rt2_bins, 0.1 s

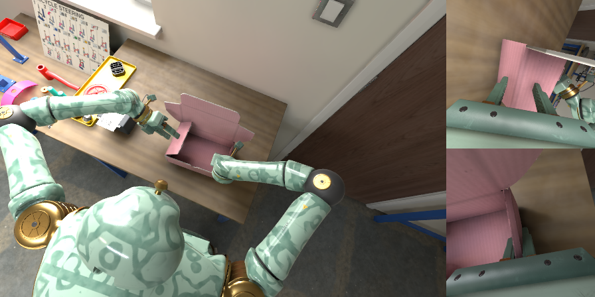R 509 -117 803, 48 -1 -88, -2 -100 0, 8. L 505 121 873, -2 -69 -72, -2 -72 69, 52. Base. Camera 208 -102 1641, 38 2 -93, 30 -95 10

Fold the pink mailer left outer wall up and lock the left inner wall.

0 128 128 128 128 128 128 254 128 126 127 139 124 130 133 128 128 128
